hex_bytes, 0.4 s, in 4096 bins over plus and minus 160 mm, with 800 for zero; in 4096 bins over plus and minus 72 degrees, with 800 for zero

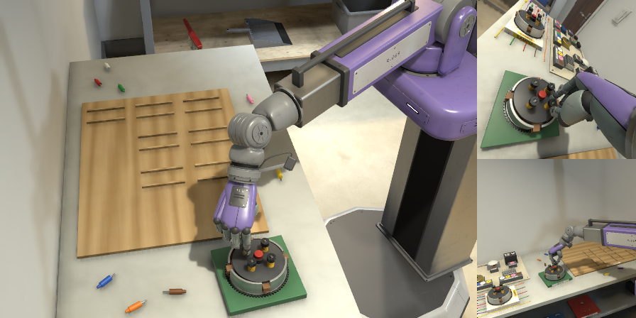R 12 902 751, 0 100 0, -22 0 -97, 0, tips 13 40 121, 26 62 123, 5 45 118, -8 28 66, -17 30 58. Base. Camera 1847, 0 67 74, 100 0 0

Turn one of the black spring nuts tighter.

8077FF7FD8058018FBFFF80481E7F37FD7E67F67FD7E88037F68117E9800800800800800800
